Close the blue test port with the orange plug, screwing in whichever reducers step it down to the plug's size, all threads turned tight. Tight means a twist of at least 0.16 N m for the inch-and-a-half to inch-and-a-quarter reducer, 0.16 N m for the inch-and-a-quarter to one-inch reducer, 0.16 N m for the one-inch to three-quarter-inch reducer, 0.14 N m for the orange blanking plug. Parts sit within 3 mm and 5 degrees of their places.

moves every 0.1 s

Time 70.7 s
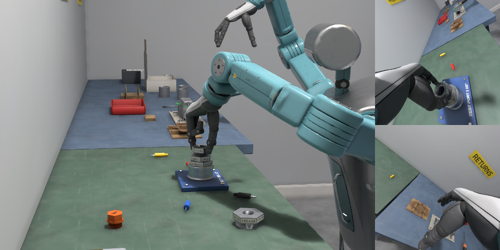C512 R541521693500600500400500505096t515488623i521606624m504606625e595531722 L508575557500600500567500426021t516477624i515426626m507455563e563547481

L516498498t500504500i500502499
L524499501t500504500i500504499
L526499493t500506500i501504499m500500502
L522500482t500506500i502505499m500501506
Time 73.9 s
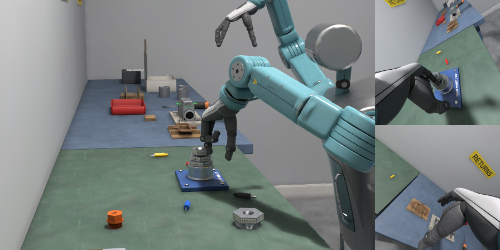C512 R541521693500600500400500505096t515488623i521606624m504606625e594531722 L517576547500600500566501425030t516486624i517425625m507456574e573551474

L475501499i498501500
L477501512i497498500
L486501521i497494500
L498501527i498490500e487490512
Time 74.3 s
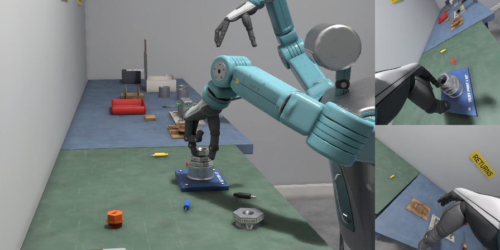C512 R540521692500600500400500505096t515488623i521606624m504606625e594531722 L507576550500600500568500426029t515485624i514426625m507456574e566550478

L513501525i499490500
L521500520i501496500
L506500510
L487500504500497500500i502504500
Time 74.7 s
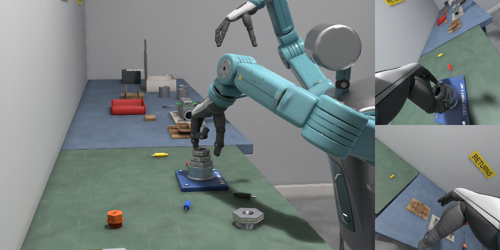C512 R541521693500600500400500505096t515488623i521606624m504606625e594531722 L510576557500600500567500426034t515486624i514417625m507456574e564547480

L485501502500478499500i502504500
L494500501500458500500i501503500
L501499501500448501500e497476513
L501499500500446501500
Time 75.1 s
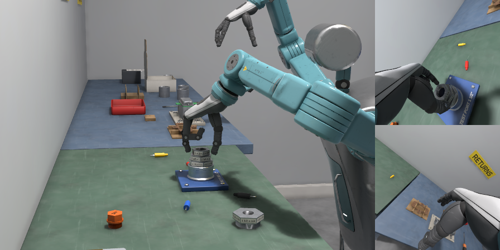C512 R541521693500600500400500505096t515488623i521606624m504606625e594531722 L508576558500600500597500476032t515486624i515421625m507456574e562541484

L500500500500446500500e486470531
L500500501500449500500
L500499500500467501500
L500499500500487501500
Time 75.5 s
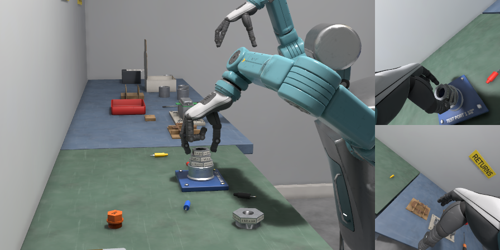C512 R541521693500600500400500505096t515488623i521606624m504606625e594531722 L508576558500600500594500534032t515486624i515421625m507456574e557532496

hold
hold
hold
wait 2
L501501501
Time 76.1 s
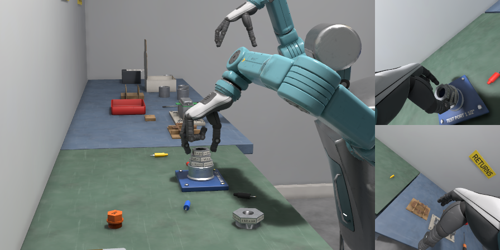C512 R541521693500600500400500505096t515488623i521606624m504606625e594531722 L508576557500600500594500534032t515486624i515421625m507456574e556531497

hold
hold
hold
L500500500500510500500t500495500i500505500
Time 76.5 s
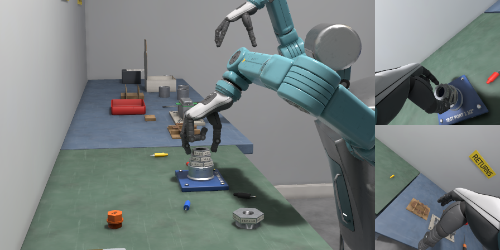C512 R541521693500600500400500505096t515488623i521606624m504606625e594531722 L508576558500600500594500533032t515486624i515421625m507456574e556531497

L500499500500518500500t500489500i500511500
L500499499500514500500t500498500i500502500
Lt500493499i501507499m500500499
L500500500500503500500t500489498i501511498m500500497
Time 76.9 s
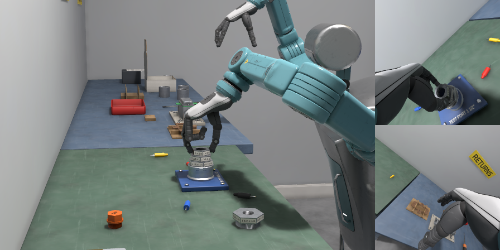C512 R541521693500600500400500505096t515488623i521606624m504606625e594531722 L508576558500600500598500517023t515480624i515427625m507456574e558534493

L500500500500505500500t501484497i502516497
L500500500500514500500m500500497e506505490
L500500500500526500500t501485497i502515497m500500497
L500500500500539499500m500500497
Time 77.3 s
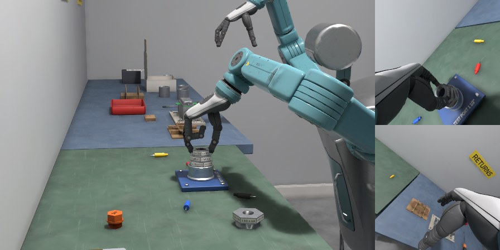C512 R541521693500600500400500505096t515488623i521606624m504606625e595531722 L508576558500600500600500496019t516477624i516429625m507456570e560537489

L500500500500548499500m500500497
L500500500500553500500m500500497e508522483
L500500500500555500500
L500500500500555500500m500500497
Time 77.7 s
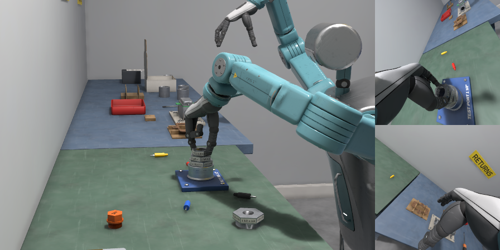C512 R541521693500600500400500505096t515488623i521606624m504606625e595531722 L508576558501600499564499423019t516477624i516429625m507456566e563546482

L500500500501555500500
L500500500500555500500e477510517
L500500500500555501500m500499498
L501500501500555501500
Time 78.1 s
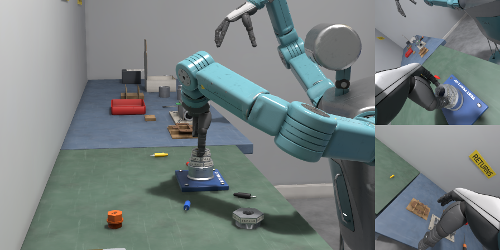C512 R541521693500600500400500505096t515488623i521606624m504606625e594531722 L508576558500600500491500400019t516477624i516429625m507456563e554551488

L501500501500554500500e470501537
L500500501499550500500
L501500500499544500500
L501500500499534500500t496485496
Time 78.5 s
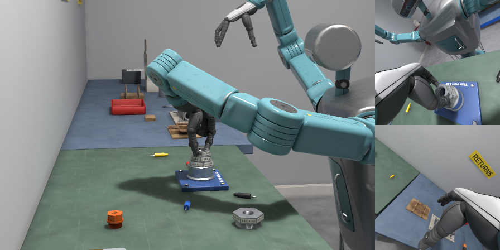C512 R541521693500600500400500505096t515488623i521606624m504606625e594531722 L508576558500600501431501428020t521477625i515429625m507455563e542552503

L501500500499524500500e491496521
L501500500499514501500t492485496i503515496
hold
hold
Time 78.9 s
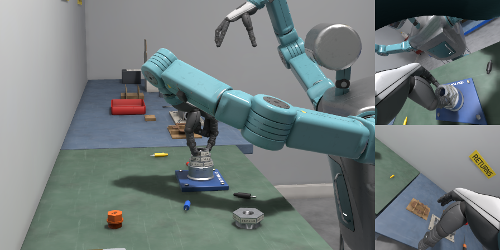C512 R541521693500600500400500505096t515488623i521606624m504606625e595531722 L508576558500600500420500440020t521477624i514429625m507455563e540551509

Lt494489498i502512498
L500497499t498496499i501504499
L500491499t500501500i500499500
L500485500500497500500i500499500
L500489500500477500500t500503500i500498500e509493484
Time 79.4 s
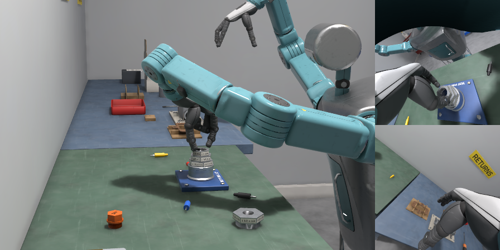C512 R541521693500600500400500505096t515488623i521606624m504606625e595531722 L508573558500600500421500439020t521477624i514429625m507455563e540549510

L500496500500456500500t498506500i500495500m500501505e520497463
L500500499500445500500t496505500m500502507e528498454
L501500500500443500500t496504500i501497500m499501509
L500500500501443500500t497502500
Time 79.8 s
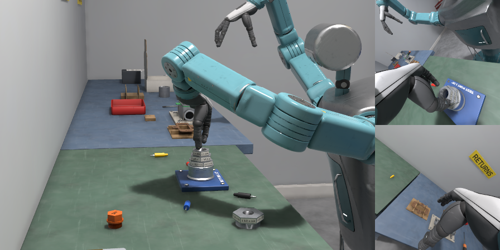C512 R541521693500600500400500505096t515488623i521606624m504606625e594531722 L508572558500600498480498402027t518483624i515424625m507457569e550548493

L500500500501443500500t498501500m500499504e532495467
L500500500501442501500m500500503
L500499500501446501500t499500500m500500502e525486484
L498495496502463501500
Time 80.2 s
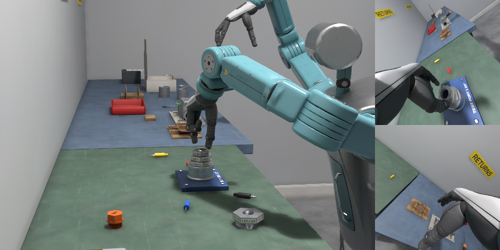C512 R541521693500600500400500505096t515488623i521606624m504606625e595531722 L508572558500600499550499413028t516483624i515423625m506457574e562544483

L493491489501481500500
L486493477500488500500
L479499466500487500500
L475505458500484500500
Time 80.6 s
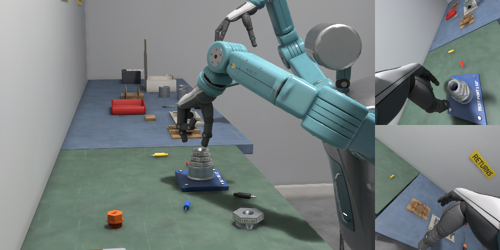C512 R541521693500600500400500505096t515488623i521606624m504606625e595531722 L504569551500600500574500433028t516483624i515423625m506457574e565544481

L473507454500483500500e509505492
L472508453500483500500
L471508453500483500500
L471508453500483500500
